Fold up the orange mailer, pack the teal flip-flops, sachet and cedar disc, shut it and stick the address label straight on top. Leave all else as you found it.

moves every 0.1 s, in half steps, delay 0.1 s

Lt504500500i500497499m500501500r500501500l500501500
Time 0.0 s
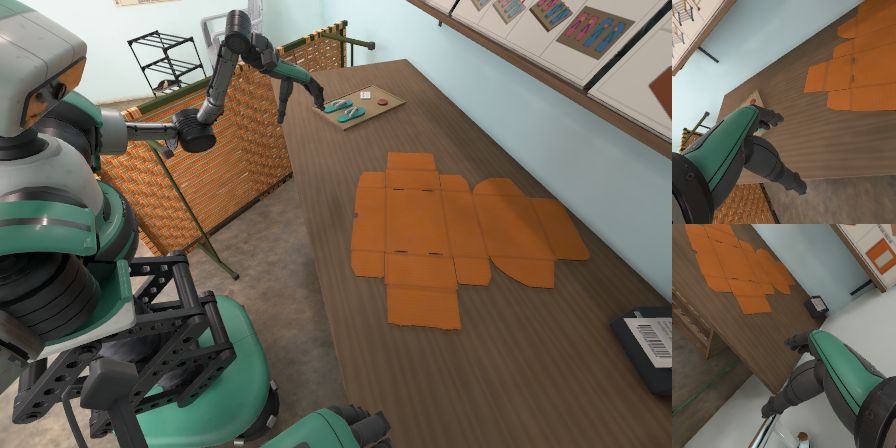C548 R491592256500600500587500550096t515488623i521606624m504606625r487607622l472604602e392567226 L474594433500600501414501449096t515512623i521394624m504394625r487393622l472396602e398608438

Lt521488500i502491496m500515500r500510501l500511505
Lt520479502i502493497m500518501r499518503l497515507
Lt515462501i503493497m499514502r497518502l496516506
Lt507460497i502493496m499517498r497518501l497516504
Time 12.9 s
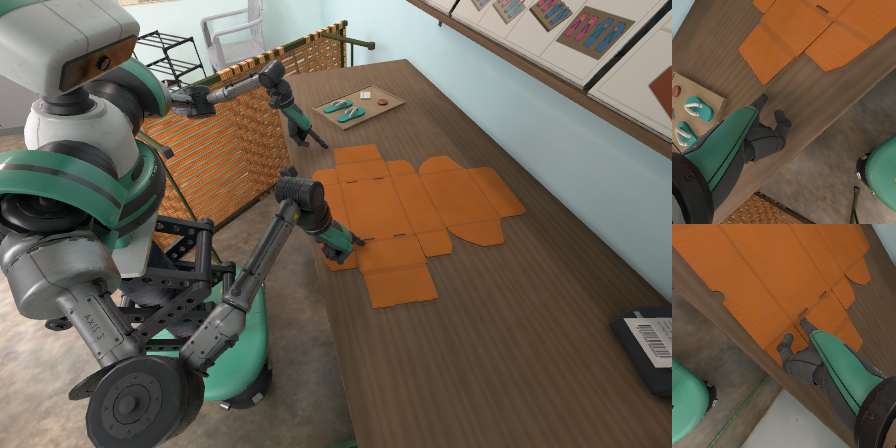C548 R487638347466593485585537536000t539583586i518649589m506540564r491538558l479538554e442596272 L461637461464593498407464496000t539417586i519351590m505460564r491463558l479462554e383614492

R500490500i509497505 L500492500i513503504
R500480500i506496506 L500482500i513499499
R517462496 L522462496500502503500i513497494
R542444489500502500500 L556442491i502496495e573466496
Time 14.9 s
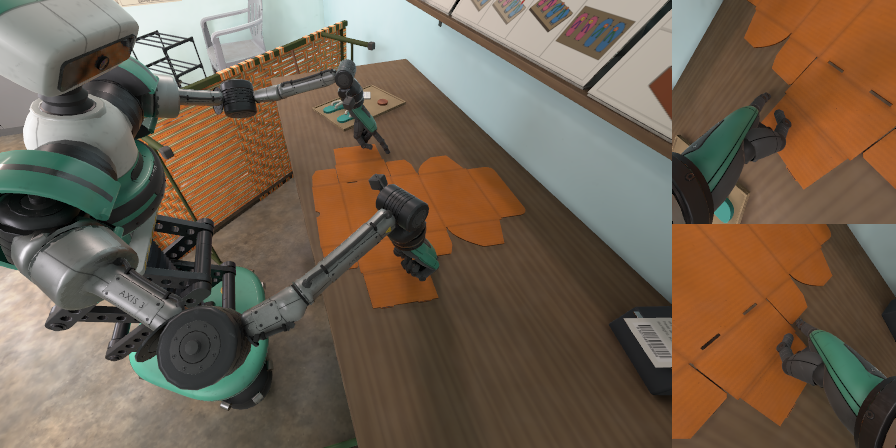C548 R527638337465593489589537528000t539583586i525645595m506540564r491538558l479538554e454597287 L510637455464593502407464504000t539417586i526353592m505460564r491463558l479462554e424603470

R475502513i506504494 L459508506500498506500i503511513
R475500510i507504494 L455508508i502512513
R472500507i506503494 L448508510500496506500i500512513
R468500509499498501500i502501498 L442510510499496507500i497511512
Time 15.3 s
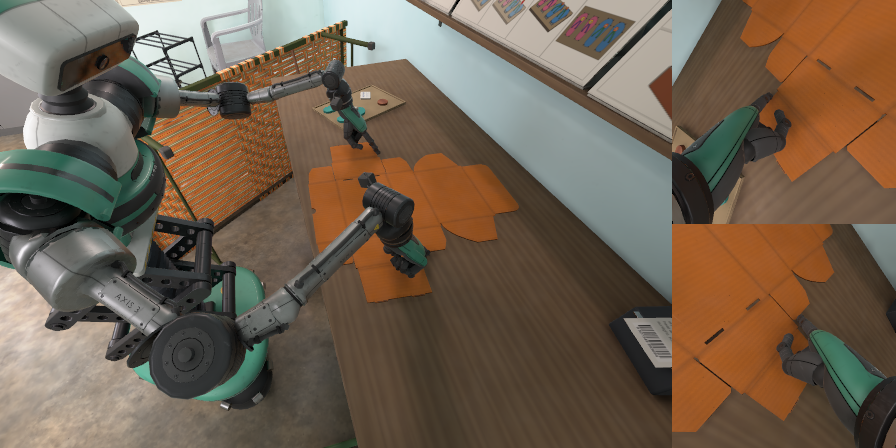C548 R521639340465593489589537528000t539583586i530650588m506540564r491538558l479538554e452597285 L502637456465594502406465503000t539417586i530355595m505460564r491463558l479462554e418606475

R464500510499496501500i496500500 L440510510i494510511e459510533
R461498511501496501500i492499503 L438510512500498508500i492507507
R458500511501496501500i491497504 L435510512500496508500i492503503
R457500509i493496505 L433510512499494510500i494500499
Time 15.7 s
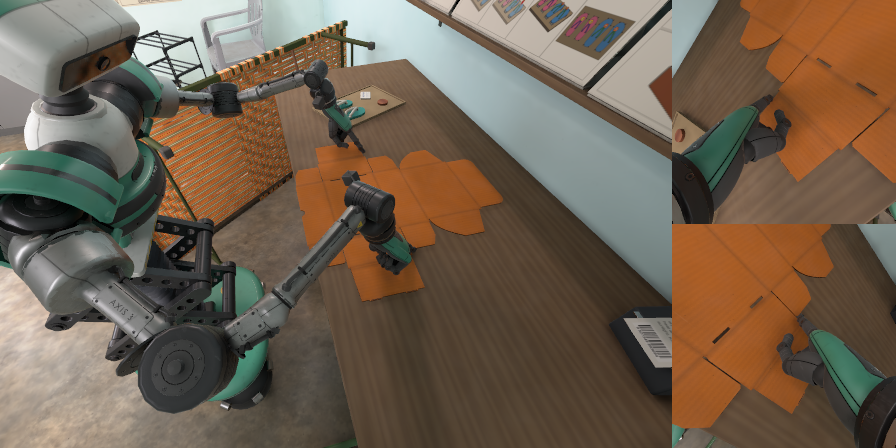C548 R514639342465593488588537530000t539583586i528649589m506540564r491538558l479538554e450598281 L491637457466594501406466501000t539417586i526356597m505460564r491463558l479462554e408609483

R455500511499496501500i497492510 L433508512i498500499
R452500511499496501500i502488514 L437506510500496508500i503502502
R451502510500496503500i509487514 L441506509i508507507
R452504508500496503500i511487513 L442504507500496506500i511512513
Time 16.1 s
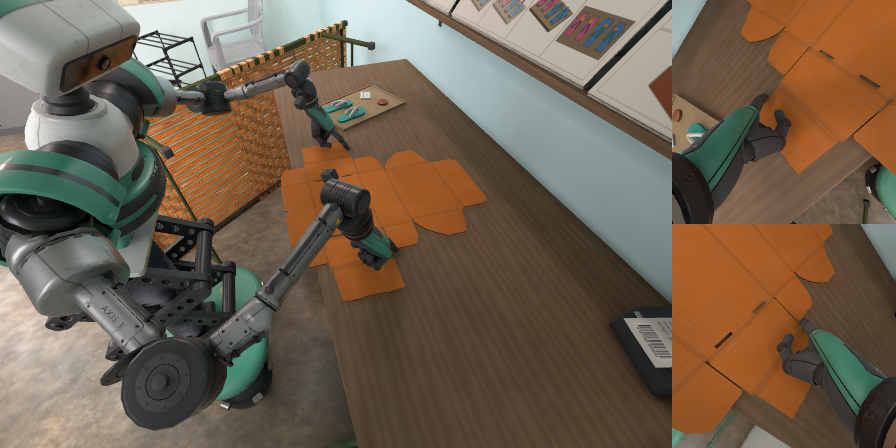C548 R505638344466593487587536532000t539583586i521645595m506540564r491538558l479538554e446598277 L477637459465594499406465499000t539417586i523352591m505460564r491463558l479462554e397610489

R454506510499496504500i511489510 L446504506i511512512
R455506508497496506500i511492507e491494489 L449506506499496507500i508508509
R458508508497494506500i507496502 L455508505i500505507
R461508508i502500499 L461508505i490504506
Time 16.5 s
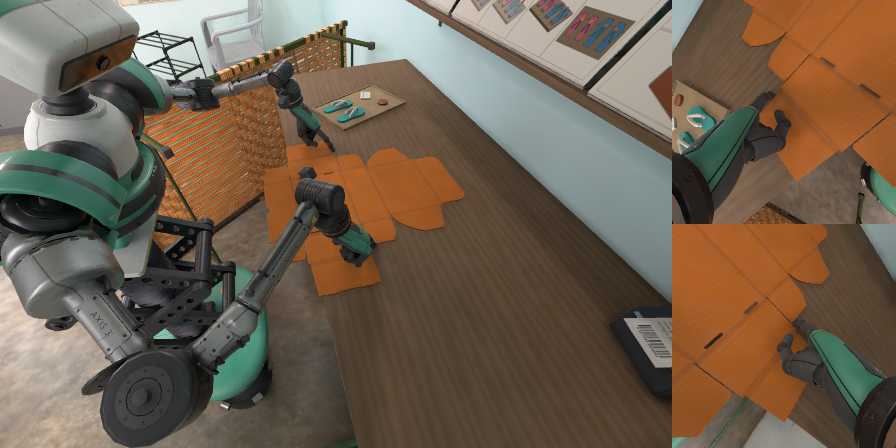C548 R495638346467594487587535534000t539583586i531640601m506540564r491538558l479538554e443597274 L467637460465594498406465496000t539417586i536356595m505460564r491463558l479462554e387608494

R466508507i494504495 L473506503500500506500i486506509
R471506506497496506500i488505494 Li486510511
R482504502i488504496 L495508503i486511511
R493502502i488499501 L496508504i487509508
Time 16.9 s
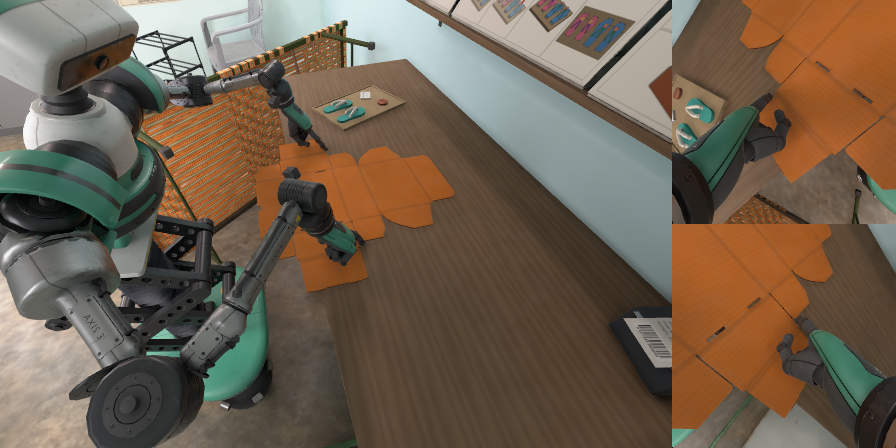C548 R488638347467593486586536536000t539583586i527646593m506540564r491538558l479538554e441597272 L461637460466594498406466496000t539417586i527355595m505460564r491463558l479462554e382606496

Ri493495506 Li491508507
Ri501491512 Li498506506
Ri511490513 Li505505505
R506492503i511487514 L500504508i511505505
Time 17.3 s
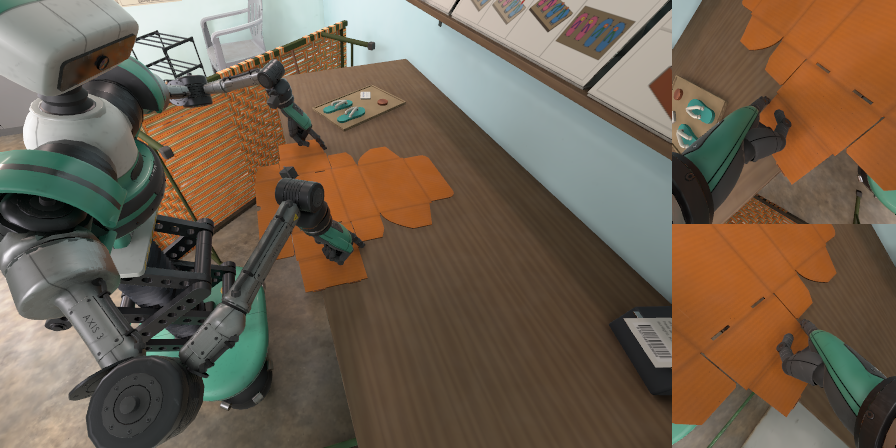C548 R487638348466593486586537537000t539583586i518646593m506540564r491538558l479538554e441597272 L461637460466594498406466497000t539417586i520357597m505460564r491463558l479462554e382606496

R513480506500502503500i512492508 L506494514i512504504
R512482508i513498500 L506494511i512503503
R507490504i507505494 Li509501500
R500496500499500501500i497506494 L500500500i502497496
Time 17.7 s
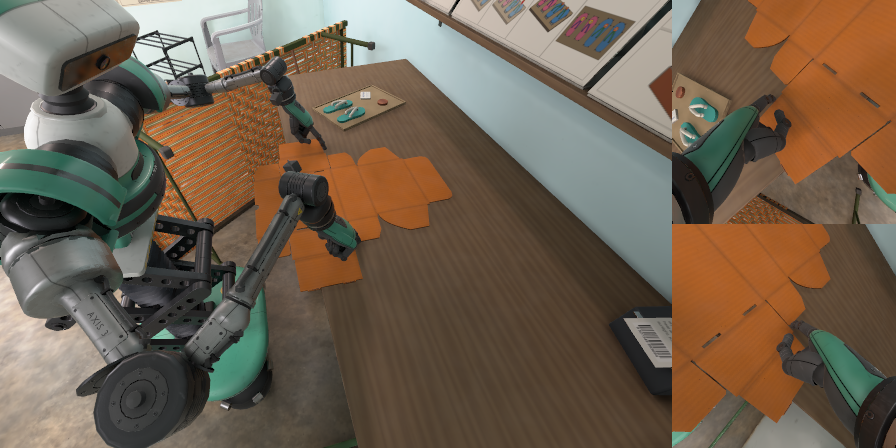C548 R489635349466593486586537536000t539583586i533637603m506540564r491538558l479538554e443597273 L462636463464593498407464496000t539417586i532360600m505460564r491463558l479462554e383606496

Ri492504497 Li493494494
R501498501i493502498 L500500500t501505507i488499499m500502505r500502505l501502504
R523490499508490491500i496501499 L503492505t485540535i488537526m500499538r499502537l503503528
R549478496519476482500 L509484511500502500500t476550537i493550530m499476560r497477562l496486550
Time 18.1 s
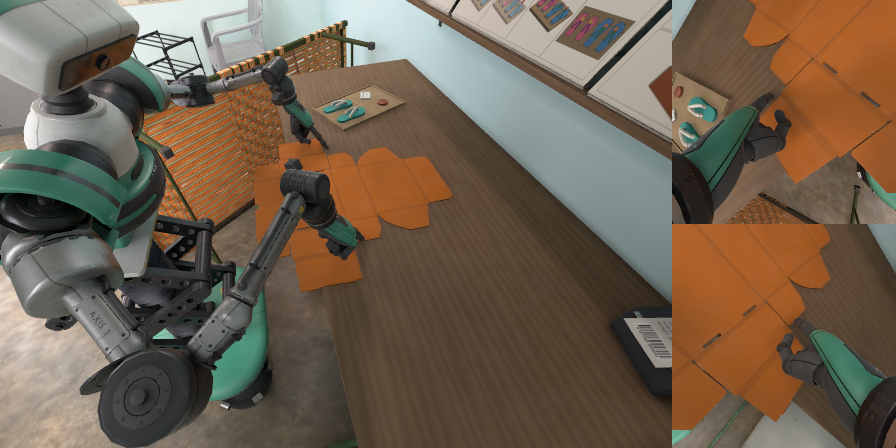C548 R489635349465593486586538535000t539583586i529643597m506540564r491538558l479538554e444597274 L462636463463593498407463496000t539418587i528355595m505460565r491463559l479463555e384606496

R569486492527466476500 L502472486496514499500i496544522m499473549l492478546
R578504494531460474500 L489466447490532496500t487521508i498521509m499480522r498477524
R579520493533458473500 L483466420487544491500t496512502m500498504r499497504l497492506
R580526491534460471500 L480480409484550488500t499531500m500504501r500503501l499501501
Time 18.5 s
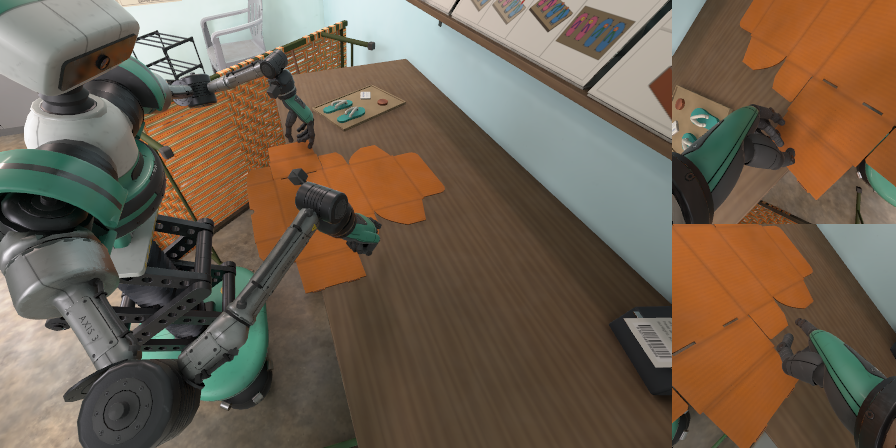C548 R503633348482598497579516559000t539583586i527644597m506540564r491538558l479538554e440596270 L463630458465594499407465508030t516466624i521404625m504439625r488442621l473447608e385606495

R582530490534460471500 L478494405482552487500t500529500i500499500m500505500r500505500l500502500
R584534490534460471500 L478500405482552487500m500505500r500505500
R586538491535462470500 L478504405481554488500t500508499i500499500m500505500
R587538490534462471500 L479506403481554488500m500505500
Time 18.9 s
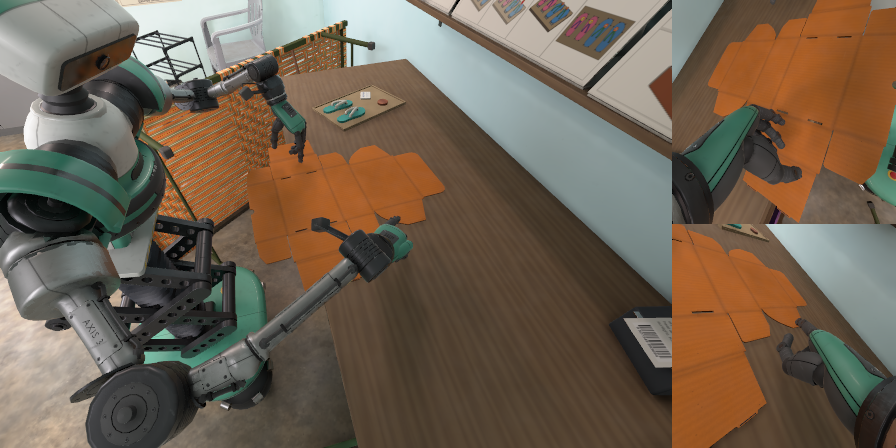C548 R521639347500598518557485581000t539583586i527644597m506540564r491538558l479538554e439602272 L458628438474597500414477546058t515495625i521402626m504444625r488447622l472447609e387610493

R580536489530464473500 L478508405482552487500t500492500i500503501m500501499r500480500l499483500
R569532492526468475500 L478510408482550487500t500497500i500499500m500501500r500482500l500482500
R544524496517480481500 L478510408481550488500t500493500i500503499m500502500r500505500l501504500
R517510499508492491500 L478512408481552488500t500491500i500502499m500502500r500506500l501507500
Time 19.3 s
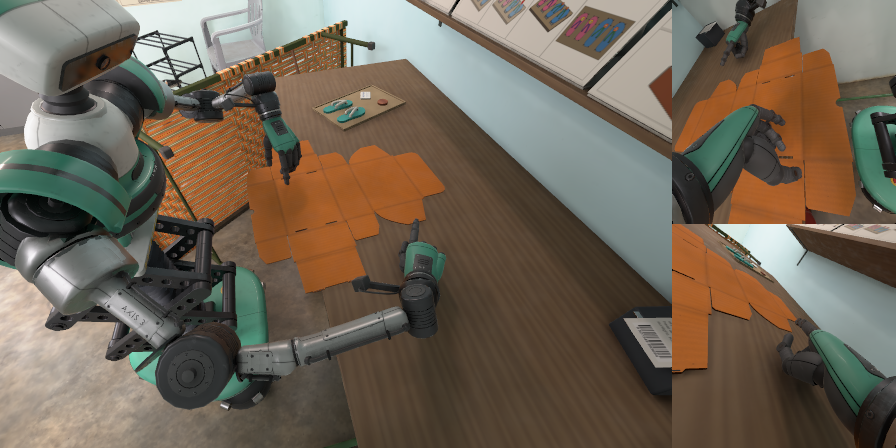C548 R539647345511590542529457585000t539583586i527644597m506540564r491538558l479538554e448610289 L454630418482598497438492578053t515493625i521402626m504448625r487434622l471434610e391617487

L478512413482548487500t500490500i500503500r500506499
R500500497 L482510424485542489500t500491500i500505500r500504499l501505499
L489508450490528493500t500493500r500506500
L495504479494512497500t500493500
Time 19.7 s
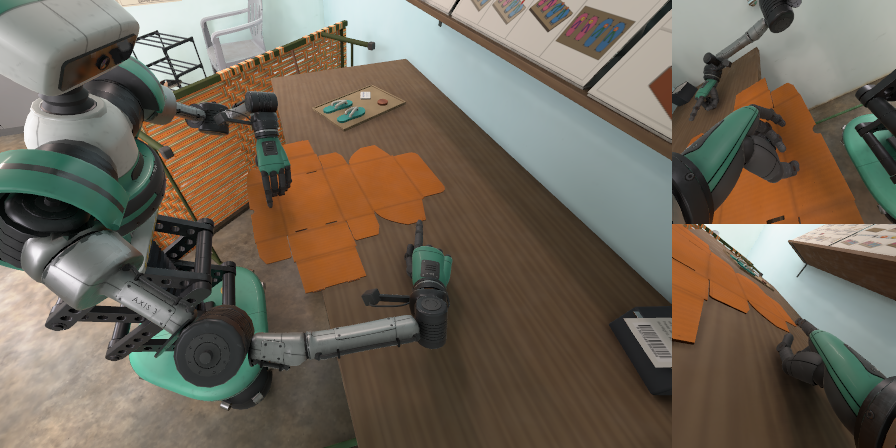C548 R541648346513588546524452585000t539583586i527644597m506540564r491538558l479538554e451610293 L450632399488599490470506595041t515483625i521406626m504450625r487443622l472443610e397623479

Lt500493500i500504500r500504500
Lt500493500i500504500
Lt500493500i500504500
Lt500493500i500504500
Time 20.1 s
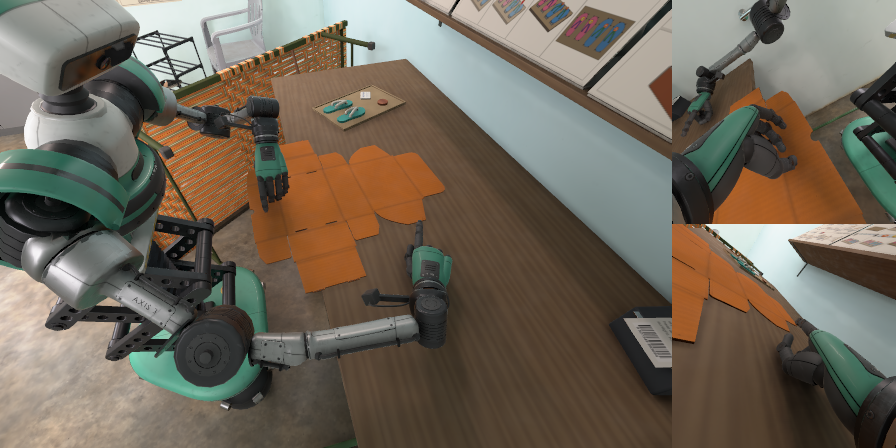C548 R541648346513588546524453585000t539583586i527644597m506540564r491538558l479538554e451610293 L449633396488599488476509597029t515475625i521412625m504450625r487449622l473447609e397624478

Lt500493500i500505500
Lt499494500i500505500
Lt499494500i500505500
Lt500494500i500505500
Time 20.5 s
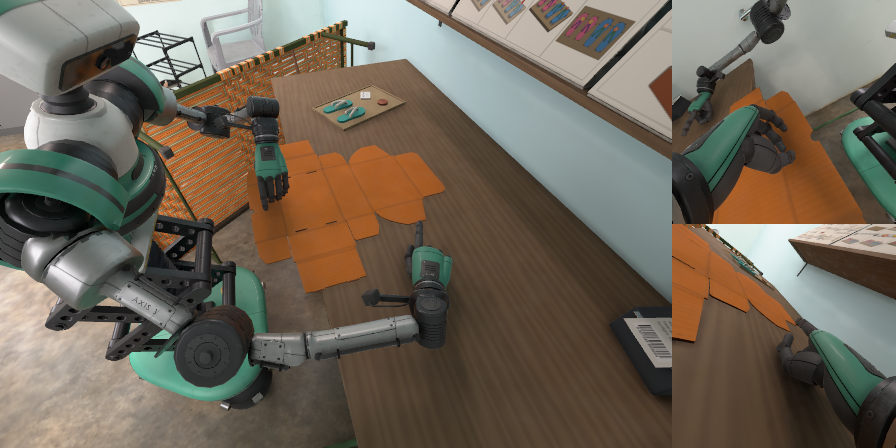C548 R541648345513588546524453585000t539583586i527644597m506540564r491538558l479538554e450610293 L449633396488599488475509597018t515466625i521418625m504450625r487449622l473447609e397624478

Lt500494500i500505500
Lt500494500i500505500
Li500505500
Li500505500
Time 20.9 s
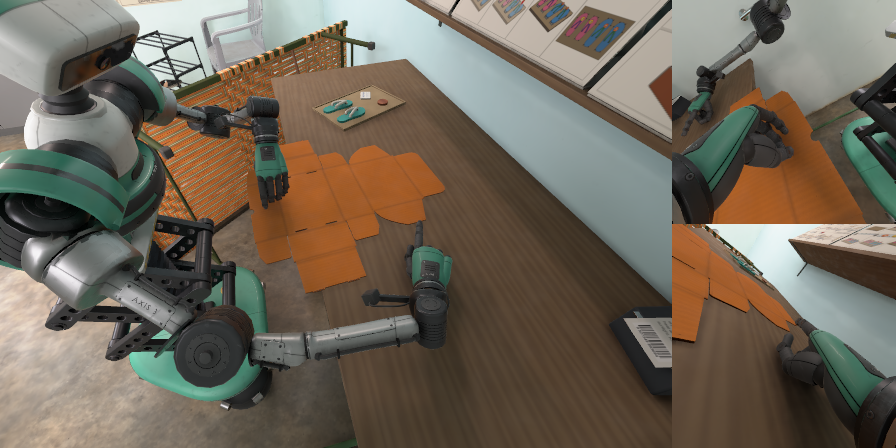C548 R541648345513588545524453585000t539583586i527644597m506540564r491538558l479538554e450610293 L449633396488599488475509597008t515460625i521424626m504450625r487449622l473447609e397624478

Li500505500
Li500505500
Li500505500
Li500506500
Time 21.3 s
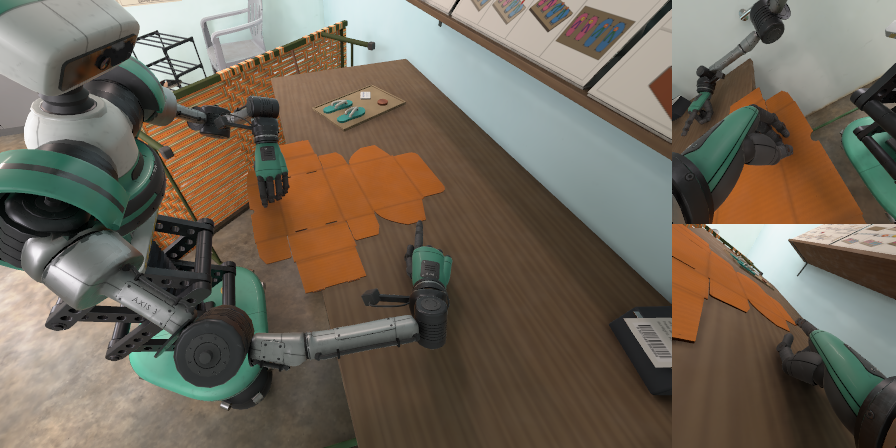C548 R541648345513588545524453585000t539583586i527644597m506540564r491538558l479538554e450610293 L449633396488599488475509597003t515458625i521430626m504449625r487449622l473447609e397624478

Li500506500
Li500506500
Li501506500
Li501506500
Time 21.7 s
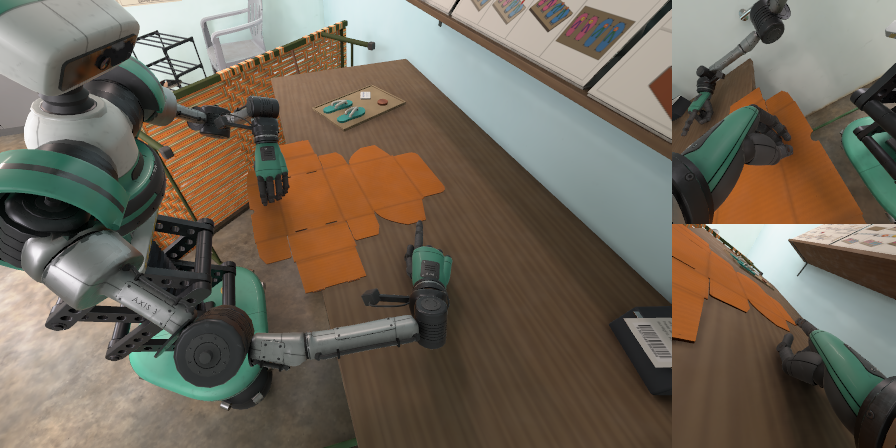C548 R541648345513588545524453585000t539583586i527644597m506540564r491538558l479538554e450610293 L449633396488599488475509597000t515458625i520438626m504449625r487449622l473447609e397624478

Li500506500
Li500506500
Li500506499
Lt501486494i499507497m500503498
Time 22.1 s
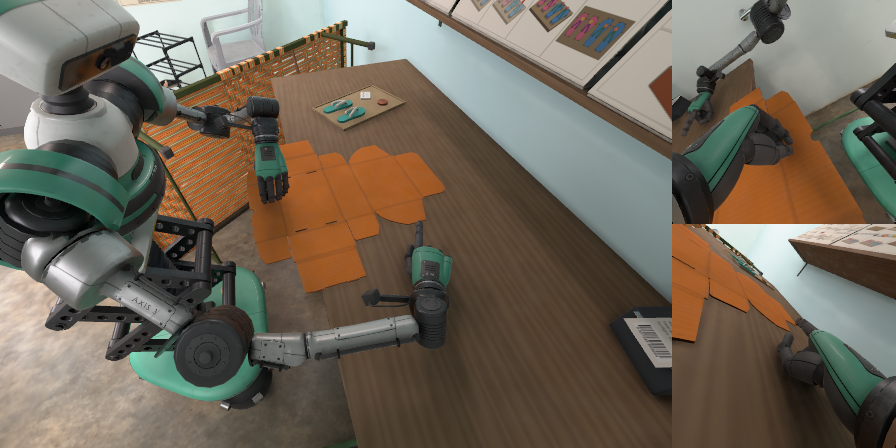C548 R541648345513588545524453585000t539583586i527644597m506540564r491538558l479538554e450610293 L449633396488599488475509597000t515458625i521445626m504449625r487449622l473447609e397624478

Lt503472487i499513494m500507497
L500512500t506460475i498520489m501511494
L500528500t506463477m501511494
L499528499
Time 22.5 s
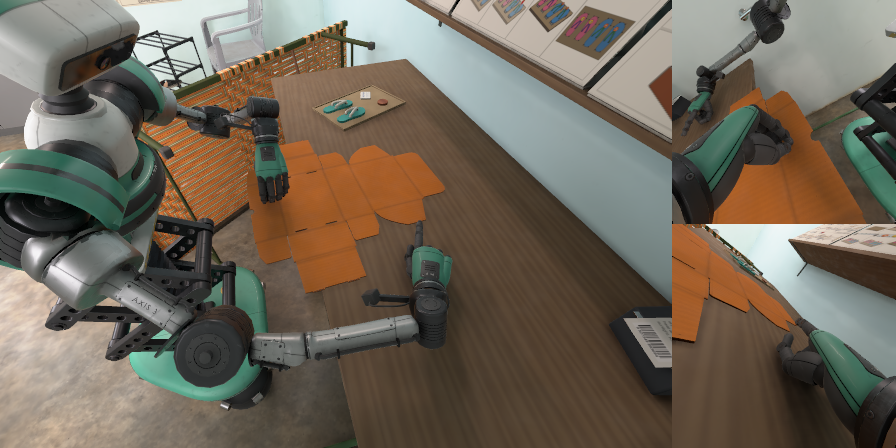C548 R541648345513588546524453585000t539583586i527644597m506540564r491538558l479538554e450610293 L449634396488599488475509597000t515451623i522446625m504450625r487449622l473447609e397624478

L499518499
L499514501
L499516501t506471481i497520490m502509495
L500518500
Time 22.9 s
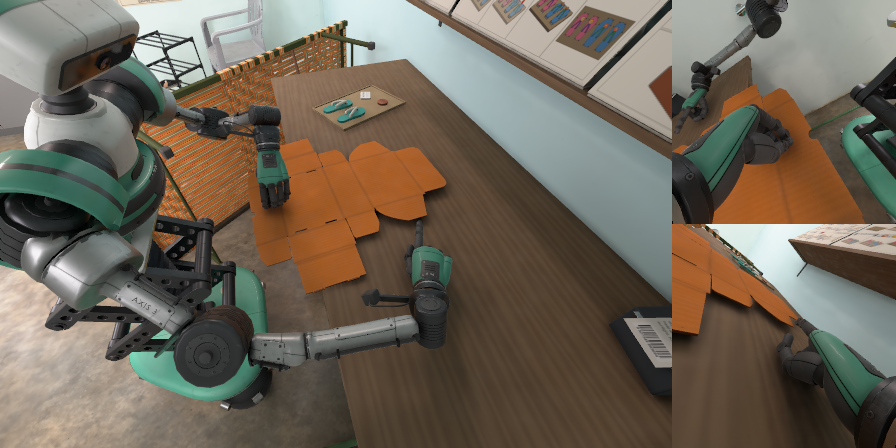C548 R541648345513588546524453585000t539583586i527644597m506540564r491538558l479538554e450610293 L449639396488599488475509597000t514448621i522447625m502451624r487450622l473447609e395626478

L500518500t506475484i497518491m503508496
L500516500t507479486i498516492
L500514500i497516492
L500508500m501507496
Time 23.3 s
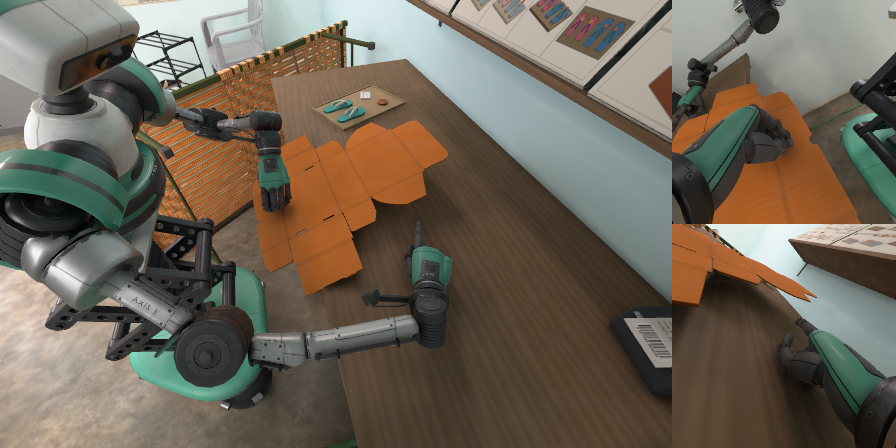C548 R541648345513588545524453585000t539583586i527644597m506540564r491538558l479538554e450610293 L449642396489599488475509597000t514440618i522450623m504453623r487450621l473447609e393626478

hold
hold
R495498517 Lt504479485
R491498534
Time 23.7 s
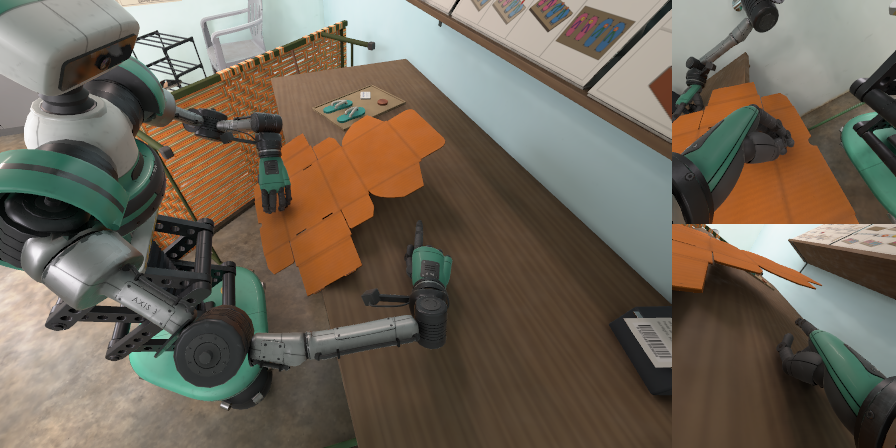C548 R541648345513588546524453585000t539583586i527644597m506540564r491538558l479538554e450610293 L449643396488599488475509597000t516440618i523450624m506456621r487450621l473447609e393627478

R487500547
R487498553e499506501
R487500556e500504503
R487498556
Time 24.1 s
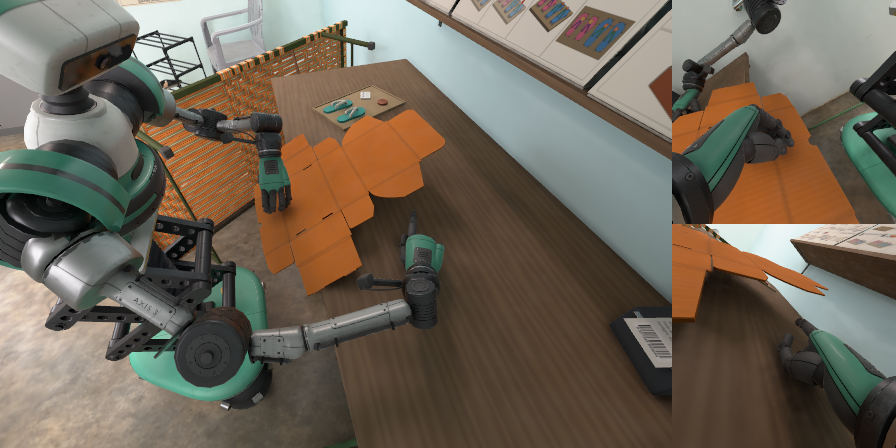C548 R539648355513588545524453585000t539583586i527644597m506540564r491538558l479538554e450612293 L449643396488599488475509597000t516440618i523450624m506456621r487450621l473447609e393627478

R487500550
R489500542
R493500523 L500494500
L499486499
